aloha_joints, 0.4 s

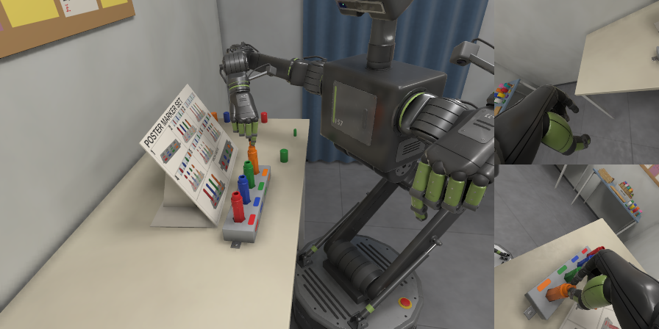R joints 105 63 -86 127 110 -63 -8, 348 -133 156, 0 -1 -100, 29 96 -1, 0, tips 15 38 124, 16 56 125, 7 44 64, -10 41 57, -21 41 52. L joints 131 88 -80 108 98 -102 17, 340 430 301, 0 0 -100, -100 9 0, 27, tips 15 -17 125, 15 -75 125, 6 -44 74, -10 -41 66, -21 -39 59. Torso joints 278. Base. Camera 700 627 599, -34 -78 -53, -89 44 -8
[2.283, 1.542, -1.396, 1.892, 1.704, -1.785, 0.305, 0.28, 0.015, -0.017, 0.125, 0.015, -0.075, 0.125, 0.006, -0.044, 0.074, -0.010, -0.041, 0.066, -0.021, -0.039, 0.059, 1.828, 1.096, -1.498, 2.223, 1.928, -1.103, -0.135, 0.00, 0.015, 0.038, 0.124, 0.016, 0.056, 0.125, 0.007, 0.044, 0.064, -0.010, 0.041, 0.057, -0.021, 0.041, 0.052, 0.278, 0.000, 0.000, 0.000]

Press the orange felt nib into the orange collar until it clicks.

[2.284, 1.542, -1.396, 1.892, 1.704, -1.785, 0.305, 0.28, 0.015, -0.017, 0.125, 0.015, -0.076, 0.125, 0.006, -0.044, 0.074, -0.010, -0.041, 0.065, -0.021, -0.039, 0.059, 1.832, 1.092, -1.493, 2.218, 1.934, -1.109, -0.133, 0.00, 0.016, 0.044, 0.123, 0.016, 0.052, 0.124, 0.007, 0.045, 0.066, -0.011, 0.043, 0.058, -0.022, 0.040, 0.053, 0.278, 0.000, 0.000, 0.000]
